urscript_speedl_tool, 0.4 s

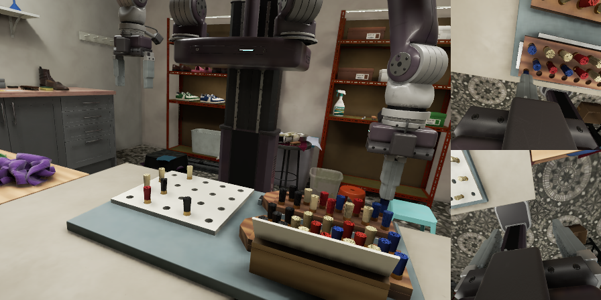R -261 21 778, 0 100 0, -91 0 42, 94. L 312 180 454, 0 100 -1, -91 0 41, 0. Base. Camera 270, 2 25 97, 100 -6 0

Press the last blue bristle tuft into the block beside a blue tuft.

speedl(in_tool([-0.002, 0.003, 0.000, 0.00, 0.00, 0.00]), a=5) # right
rq_move(0) # right
speedl(in_tool([-0.003, 0.003, 0.036, 0.01, 0.00, 0.00]), a=5) # left
rq_move(254) # left
set_base([0.000, 0.000, 0.000])
